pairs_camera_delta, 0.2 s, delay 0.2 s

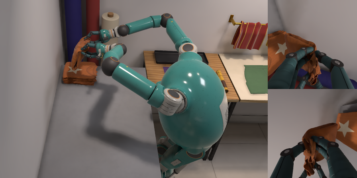R -293 -305 1892, -96 27 -1, 21 75 63, 3, tips 0 -15 147, 12 4 147, -12 5 147. L -298 -229 1797, -95 -1 32, -20 -75 -63, 1, tips 0 13 147, 12 -5 147, -12 -5 148. Base. Camera 1290, 9 -76 -65

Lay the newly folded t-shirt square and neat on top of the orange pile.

R: position x=-17 y=-10 z=+22 rotation rx=+0.2 ry=-2.0 rz=-2.6 grip=-3 thumb thumb_x=+0 thumb_y=+19 thumb_z=-8 index index_x=+0 index_y=-12 index_z=-6 middle middle_x=+0 middle_y=-12 middle_z=-6 | L: position x=-9 y=-12 z=+22 rotation rx=+0.2 ry=-2.5 rz=-2.1 grip=-1 thumb thumb_x=+0 thumb_y=-17 thumb_z=-8 index index_x=+0 index_y=+11 index_z=-5 middle middle_x=+0 middle_y=+12 middle_z=-6 | base forward=+0 left=+0 turn_left=+0.0
